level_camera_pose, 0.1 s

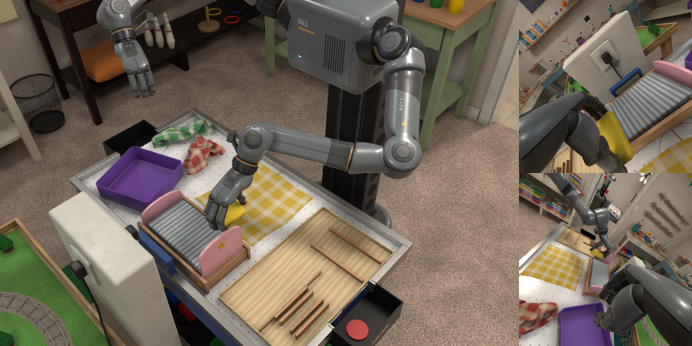R -352 746 1144, 1 100 0, 41 0 -91, 24, tips 17 26 123, 25 67 125, 6 67 124, -14 67 121. L -121 923 821, 1 100 0, 70 -1 71, 86, tips 17 9 123, 28 -93 124, 6 -94 124, -16 -86 121. Base. Camera 1070, -3 69 72, 100 4 0
R412687536501600500541500409024t500500500i500500500m500500500r500500500 L470731455501600500570499571086t500500500i500500500m500500500r500500500 B500500500

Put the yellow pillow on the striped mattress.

Rm500499500 L463732449501600500570500571071t500487503i499509501m500504500
